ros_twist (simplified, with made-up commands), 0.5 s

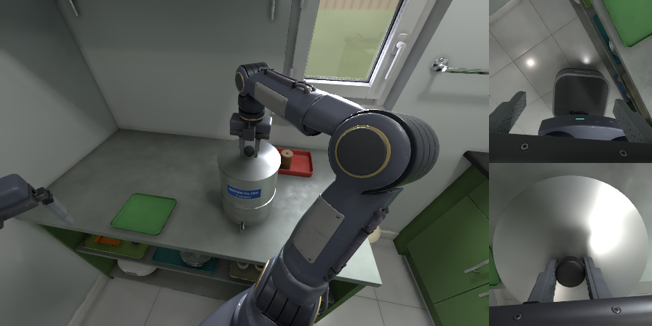R 370 -388 274, 4 0 -100, -79 -61 -3, 33. L 429 121 312, 0 0 -100, 0 -100 0, 110. Base. Head -43 42. Camera 34 -57 653, 55 -50 -67, -68 -74 0

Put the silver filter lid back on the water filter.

right_twist: {linear: {x: 0.005, y: 0.000, z: -0.013}, angular: {x: 0.01, y: 0.08, z: 0.00}}
right_gripper: {position: 0.020}
left_twist: {linear: {x: 0.000, y: 0.001, z: 0.000}, angular: {x: 0.00, y: 0.00, z: 0.00}}
left_gripper: {position: 0.110}
cmd_vel: {linear: {x: 0.000, y: 0.000}, angular: {z: 0.000}}
head: {pan: 0.00, tilt: 0.00}
